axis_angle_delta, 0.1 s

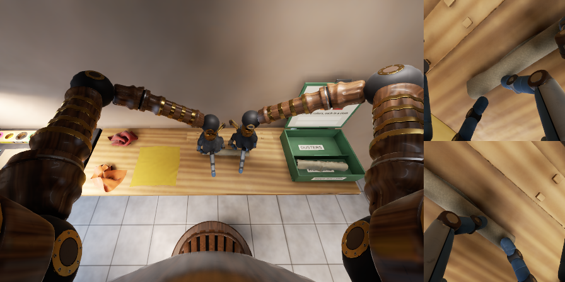R 604 -171 53, 9 1 -100, -11 -99 -2, 40, tips 0 -30 179, 146 0 158, 0 30 179, -146 0 157. L 584 5 52, 10 0 -100, 11 -99 1, 39, tips 0 29 179, 143 0 160, 0 -30 178, -145 0 159. Base. Head 0 56. Camera 108 -2 873, 56 0 -83, 0 -100 0

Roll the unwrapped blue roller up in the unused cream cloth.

right position: -0.2 0.1 0.7; rotation: -0.87 0.39 0.32 0.3; gripper: 4.6; thumb: 0.0 -0.6 0.2; index: 0.0 0.0 0.0; middle: 0.0 0.0 0.0; ring: 0.0 0.0 0.0
left position: 0.0 0.1 -0.2; rotation: 0.89 0.44 0.14 0.2; gripper: 4.0; thumb: 0.0 0.1 0.0; index: 0.4 0.0 -0.4; middle: 0.0 0.0 0.0; ring: -0.2 0.0 -0.1
base: 0.0 0.0 0.0
